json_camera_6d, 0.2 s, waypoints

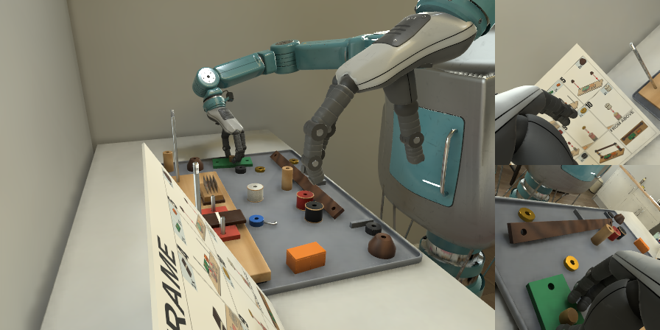R -42 -27 1025, 1 93 37, 61 29 -74, 28, tips 15 25 124, 21 69 125, 4 69 125. L 118 -6 359, 1 93 37, 96 -11 26, 96, tips 15 12 123, 21 -106 124, 4 -106 125. Base. Camera 384, -1 -93 -37
{"right": {"position": [-0.042, -0.027, 1.025], "rotation": [0.793, -0.232, 0.563, 0.609, 0.288, -0.739], "gripper": 0.028, "thumb": [0.015, 0.025, 0.124], "index": [0.021, 0.069, 0.125], "middle": [0.004, 0.069, 0.125]}, "left": {"position": [0.118, -0.006, 0.359], "rotation": [-0.279, -0.353, 0.893, 0.960, -0.111, 0.256], "gripper": 0.096, "thumb": [0.015, 0.012, 0.123], "index": [0.021, -0.106, 0.124], "middle": [0.004, -0.106, 0.125]}, "base": [0.000, 0.000, 0.000]}

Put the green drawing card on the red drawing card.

{"right": {"position": [-0.042, -0.025, 1.026], "rotation": [0.795, -0.234, 0.560, 0.607, 0.294, -0.739], "gripper": 0.029, "thumb": [0.015, 0.025, 0.124], "index": [0.021, 0.069, 0.125], "middle": [0.004, 0.069, 0.125]}, "left": {"position": [0.118, -0.006, 0.359], "rotation": [-0.279, -0.353, 0.893, 0.960, -0.111, 0.256], "gripper": 0.096, "thumb": [0.015, 0.012, 0.123], "index": [0.021, -0.106, 0.124], "middle": [0.004, -0.106, 0.125]}, "base": [0.000, 0.000, 0.000]}
